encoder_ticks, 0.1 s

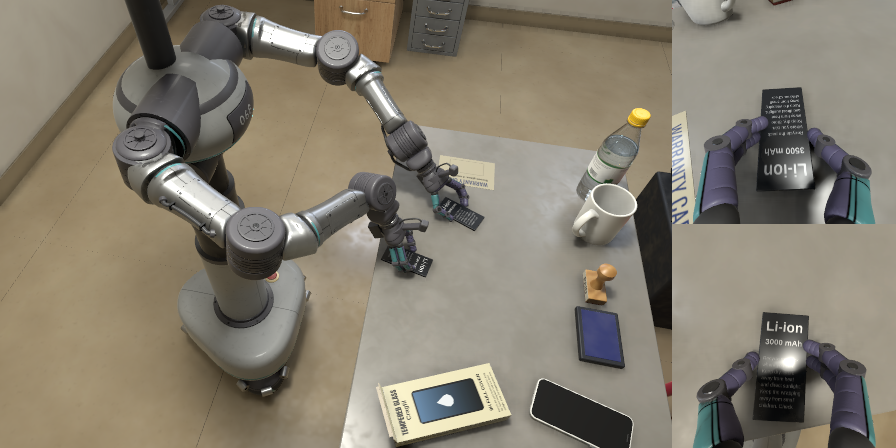R joints 84 32 86 86 56 72 -25, 467 -147 873, 49 -11 -86, -9 -99 7, 37, tips 0 -26 96, 8 21 97, -8 23 97. L joints 88 4 64 52 65 25 -48, 545 -8 872, 70 -33 -63, -50 -86 -11, 35, tips 0 25 96, 8 -18 96, -8 -24 97. Torso joints 293. Camera 437 -678 1654, -12 59 -80, 98 21 0
3006,2418,3028,3032,2690,2871,1765,37,0,-26,96,8,21,97,-8,23,97,3049,2094,2778,2635,2789,2330,1502,35,0,25,96,8,-18,96,-8,-24,97,293

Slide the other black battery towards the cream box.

3009,2504,3021,3075,2710,2828,1690,34,0,-23,96,8,21,97,-8,22,97,3073,2079,2776,2717,2698,2446,1681,31,0,24,96,8,-19,97,-8,-18,96,293
